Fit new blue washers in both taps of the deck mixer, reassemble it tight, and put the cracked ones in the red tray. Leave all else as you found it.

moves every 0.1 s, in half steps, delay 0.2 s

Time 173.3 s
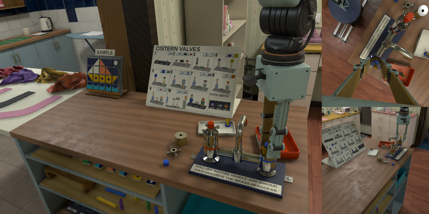C527 R565606386500600500521500598045e508429339

R500500500500584500500
R500500500500584500500
R500500500500584500500
R500500500500586500500
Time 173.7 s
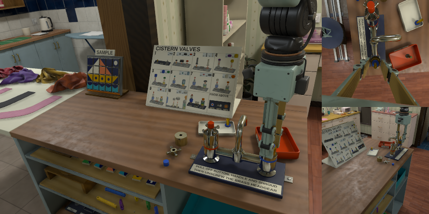C527 R565606386500600500574500567045e508429339

R500500500500586500500
R500500500500586500500
R500500500500584500500
R500500500500584500500
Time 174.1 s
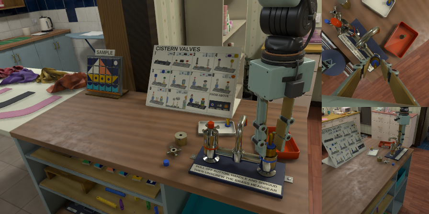C527 R565606386500600500599500510045e508429339

R500500500500576500500
R500500500500558500500
R500500500500536500500
hold
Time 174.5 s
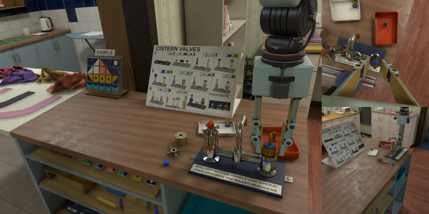C527 R565606386500600500591500458045e508429339

hold
hold
R500500500500500500478
hold
hold
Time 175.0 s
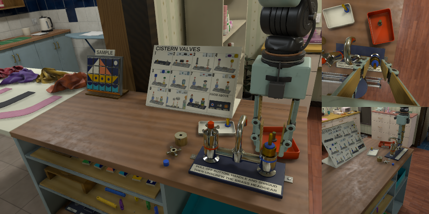C527 R565606386500600500588500452045e508429339

hold
hold
hold
R503500500500490500490
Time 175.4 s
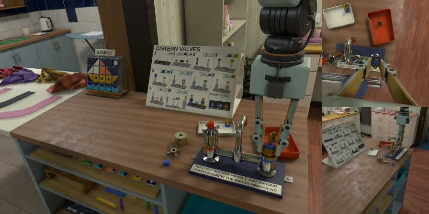C527 R565606386500600500588500452032e508429339

R503500500500474500500
R503500500501454499500
R503500500501432499500
R503500500500418500500
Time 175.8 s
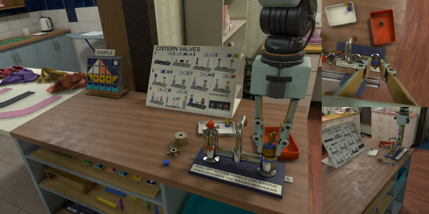C527 R565606386500600500593500463032e508429339

R503500500501414499500
R503500500501414499500
R503500500500414500500
R503500500501412499500
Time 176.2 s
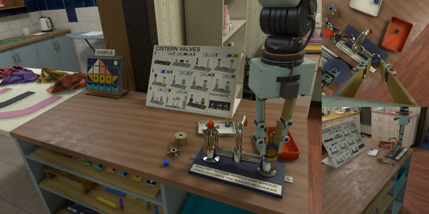C527 R565606386500600500598500520032e508429339

R503500500501412499500
R503500500500412500500
R503500500501414499500
R501500499501414499500
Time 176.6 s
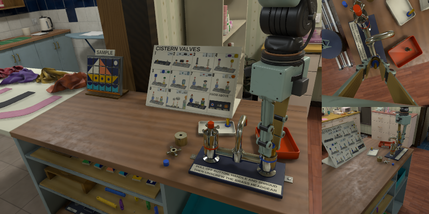C527 R565606386500600500568500573032e508429339

R501500499500414500500
R501500499501412499500
R501500499501412499500
R501500499500412500500
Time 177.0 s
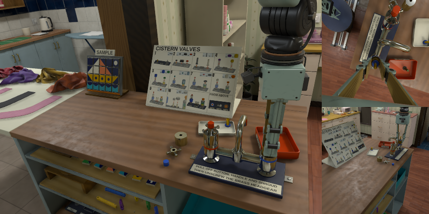C527 R565606386500600500513500599032e508429339

R501500499500414500500
R501500499501414499500
R501500499500412500500
R501500499500412500500
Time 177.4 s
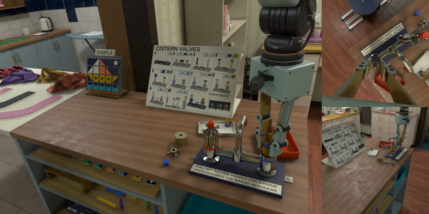C527 R565606386500600500452500588032e508429339

R501500499500414500500
R501500499500414500500
R501500499500412500500
R501500499500412500500
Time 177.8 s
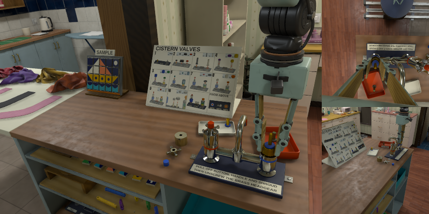C527 R565606386500600500410500543032e508429339

R501500499500414500500
R501500499500414500500
R501500499500414500500
R501500499500414500500
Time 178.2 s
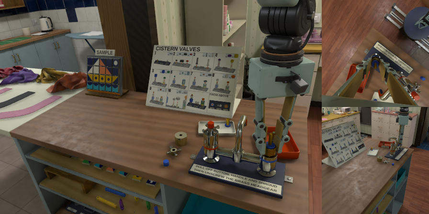C527 R565606386500600500402500482032e508429339

R501500499500412500500
R503500500500412500500
R503502500500412500500
R503502500500414500500
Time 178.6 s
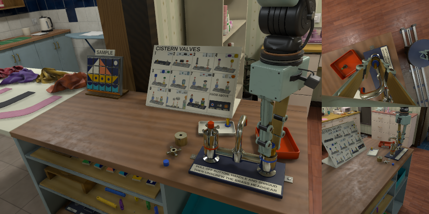C527 R565606386500600500431500428032e508429339

R503502500500414500500
R503502500500414500500
R503502500500414500500
R503500500500416500500
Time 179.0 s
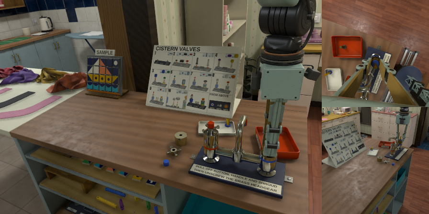C527 R565606386500600500486500401032e508429339

R503498500500430500500
R503494500500450500500
R503494500500474500500
hold
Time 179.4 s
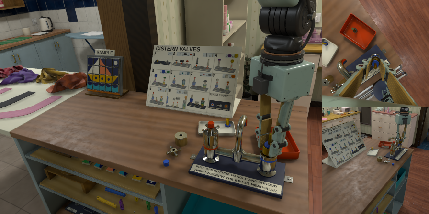C527 R565606386500600500539500408032e508429339

hold
R503494500500500500513
hold
hold
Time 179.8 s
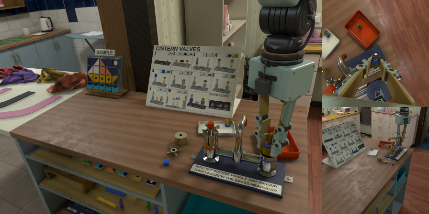C527 R565606386500600500545500411032e508429339

hold
R500502500500502500500
R500504500500516500500
R500506500500534500500
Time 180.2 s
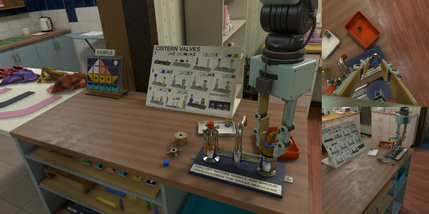C527 R565605386500600500545500411046e508429339

R500504500500556500500
R500502500500574500500
R500498500500584500500
R500500500500584500500
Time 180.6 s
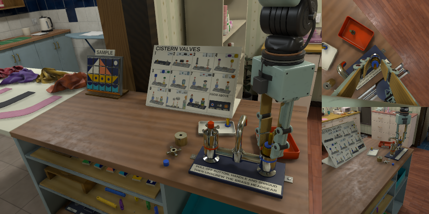C527 R565606386500600500509500400046e508429339

R500500500500584500500
R500500500500584500500
R500500500500584500500
R499500499500584500500
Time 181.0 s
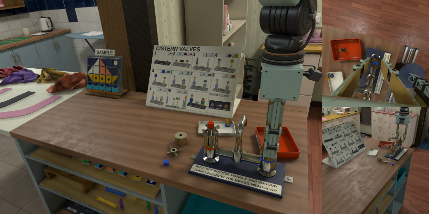C527 R565606386500600500449500414046e508429339

R500500500500586500500
R500500500500586500500
R500500500500584500500
R500500500500584500500
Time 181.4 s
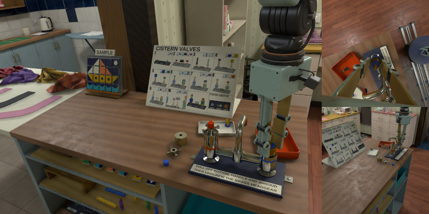C527 R565606386500600500409500460046e508429339

R500500500500584500500
R500500500501584501500
R499500501501584501500
R500500500500584500500
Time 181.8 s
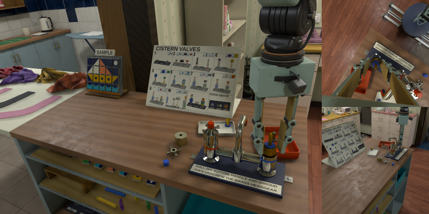C527 R565606386500600500402500520046e508429339

R500500500500584500500
R500500500500584500500
R500500500500586500500
R500502500500584500500
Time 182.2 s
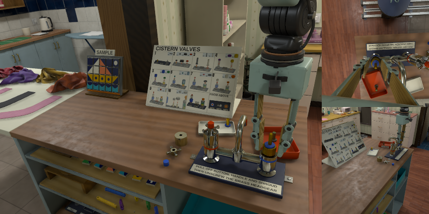C527 R565606386500600500432500573046e508429339

R500500500500584500500
R500500500500584500500
R500500500501584501500
R500500500501584501500
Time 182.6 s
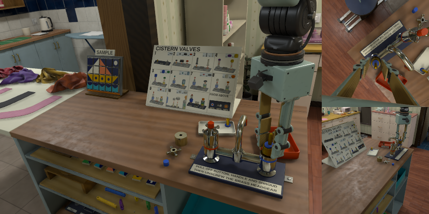C527 R565606386500600500487500599046e508429339

R500500500500584500500
R499500501500586500500
R500500500500584500500
R501500499500584500500
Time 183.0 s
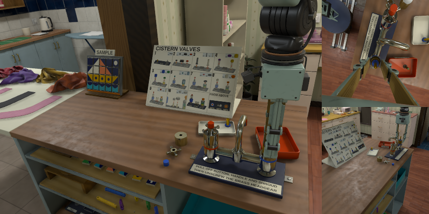C527 R565606386500600500547500588046e508429339

R500500500500584500500
R500500500500584500500
R500500500500584500500
R500500500500586500500
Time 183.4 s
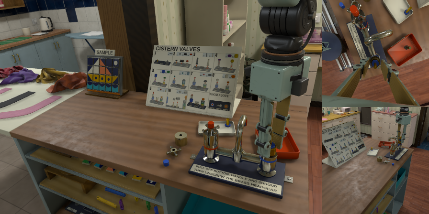C527 R565606386500600500589500545046e508429339

R500500500500584500500
R500500500500576500500
R500500500500560500500
R500500500500538500500
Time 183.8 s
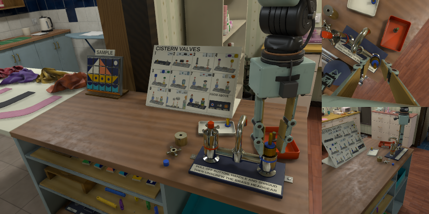C527 R565606386500600500599500487046e508429339

R500500500500516500500
R500500500500504500500
hold
R500500500500500500478
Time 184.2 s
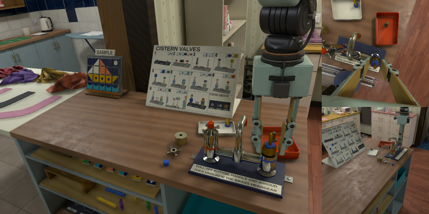C527 R565606386500600500595500469046e508429339

hold
hold
hold
hold
hold
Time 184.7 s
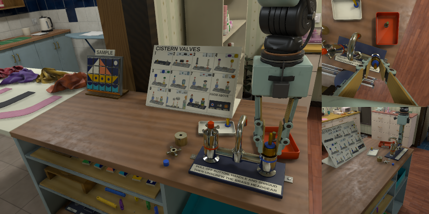C527 R565606386500600500595500469032e508429339

R503498500500492500490
R503498500500476500500
R503498500500456500500
R503498500500434500500
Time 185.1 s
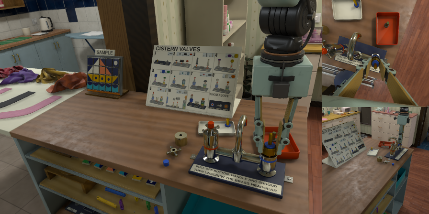C527 R565606386500600500596500473032e508429339

R503498500500420500500
R503498500500414500500
R503498500500414500500
R503498500500414500500
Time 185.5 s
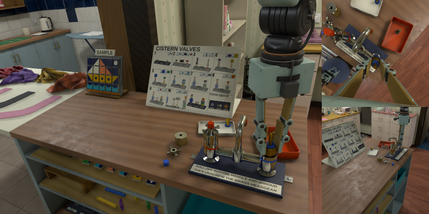C527 R565606386500600500598500521032e508429339

R503498500500414500500
R503498500500414500500
R503498500500414500500
R503498500500414500500
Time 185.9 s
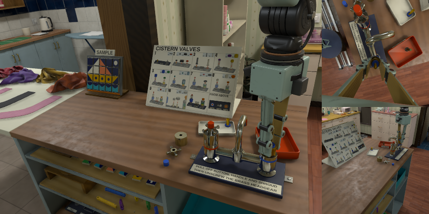C527 R565606386500600500567500574032e508429339

R501498499500414500500
R501498499500414500500
R501498499500414500500
R501498499500414500500
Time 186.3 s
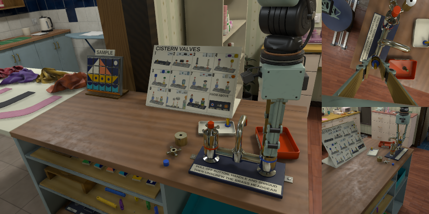C527 R565606386500600500512500599032e508429339

R501498499500414500500
R501498499500414500500
R501498499500414500500
R501498499500414500500
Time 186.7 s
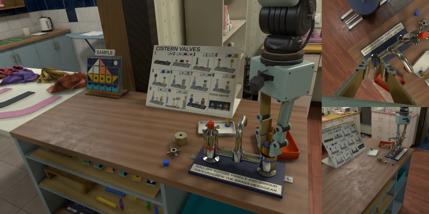C527 R565606386500600500452500588032e508429339

R501498499500414500500
R501498499500414500500
R501498499500414500500
R501498499500414500500
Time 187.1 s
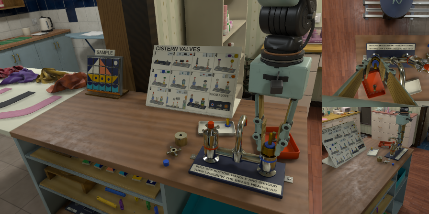C527 R565606386500600500410500544032e508429339

R501498499500414500500
R501498499500414500500
R501500499500414500500
R501500499500414500500
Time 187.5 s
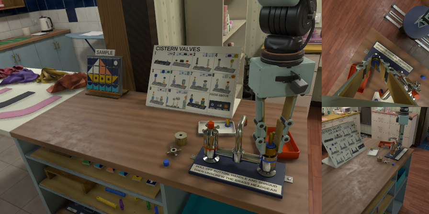C527 R565606386500600500401500484032e508429339

R501500499500414500500
R503500500500414500500
R503500500500414500500
R503500500500412500500
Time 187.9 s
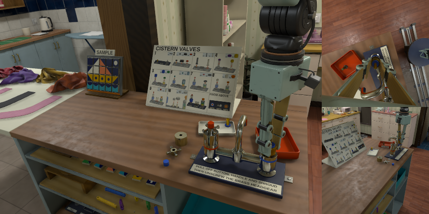C527 R565606386500600500429500430032e508429339

R503500500500412500500
R503500500500414500500
R503500500500416500500
R503500500500416500500
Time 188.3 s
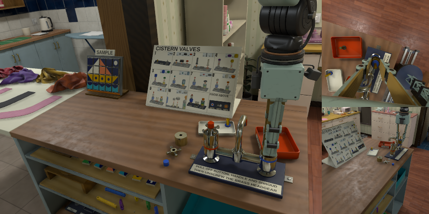C527 R565606386500600500484500401032e508429339

R503496500500428500500
R503494500500446500500
R503492500501468499500
hold
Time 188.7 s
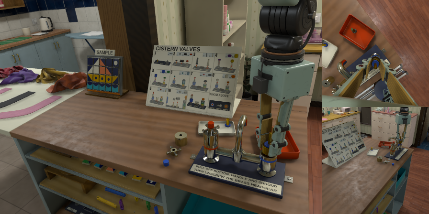C527 R565606386500600500537500407032e508429339

hold
R503492500500500500513
hold
hold
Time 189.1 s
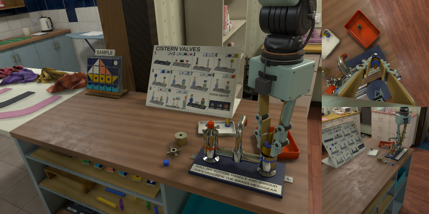C527 R565606386500600500546500411032e508429339

hold
hold
hold
hold
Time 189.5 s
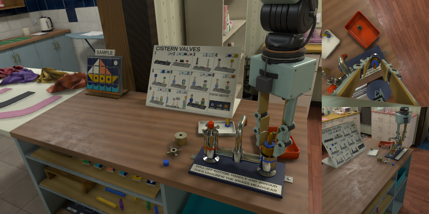C527 R565605386500600500546500411046e507428339

R500504500500512500500
R500506500500530500500
R500506500500552500500
R500502500500572500500
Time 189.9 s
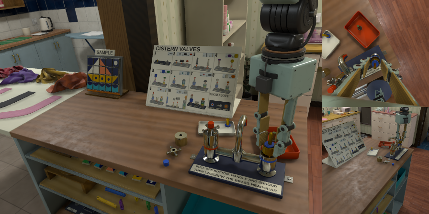C527 R565605386500600500540500408046e508429339

R500500500500580500500
R500500500500582500500
R500500500500582500500
R500500500500584500500
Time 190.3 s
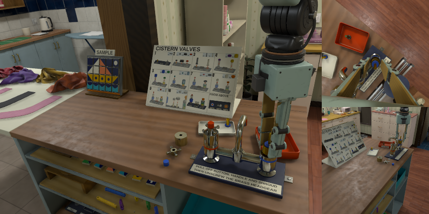C527 R565606386500600500490500401046e508429339

R500500500500584500500
R500500500500582500500
R500500500500582500500
R500500500500582500500
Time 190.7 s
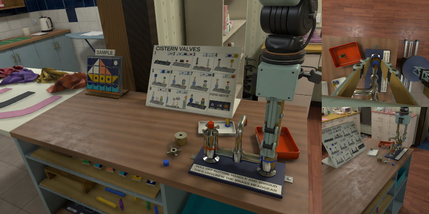C527 R565606386500600500435500424046e508429339

R500500500500582500500
R500500500500582500500
R500500500500582500500
R500500500500582500500
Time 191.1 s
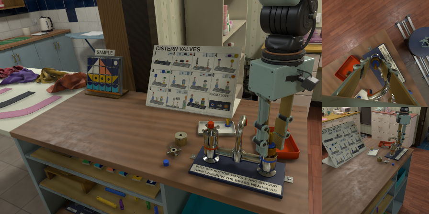C527 R565606386500600500403500475046e508429339

R500500500500582500500
R500500500500582500500
R500500500500582500500
R500500500500584500500
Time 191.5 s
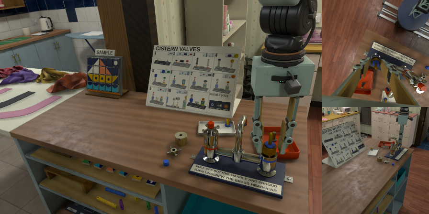C527 R565606386500600500406500534046e508429339

R500500500500582500500
R500500500500582500500
R500500500500582500500
R500500500501582501500
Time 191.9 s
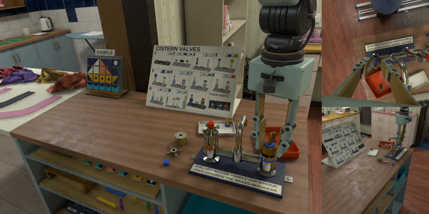C527 R565606386501600500442500582046e507429339

R500500500501582501500
R500500500500582500500
R499500501500568500500
R499500501500550500500
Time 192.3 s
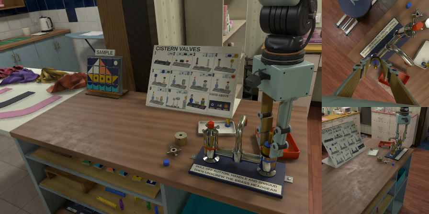C527 R565606386500600500499500600046e508429339

R500500500500530500500
hold
hold
R501500499500498500478
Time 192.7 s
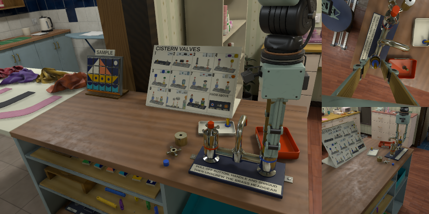C527 R565606386500600500531500595046e507429339

hold
R500500500
hold
hold
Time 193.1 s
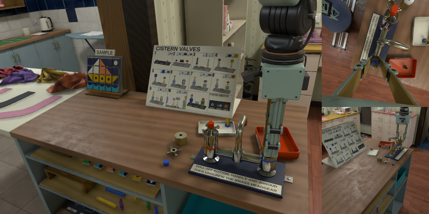C527 R565606386500600500530500595033e508429339

hold
R500500500500500500490
R500500500500486500500
R500500500500470500500
R499500501500448500500
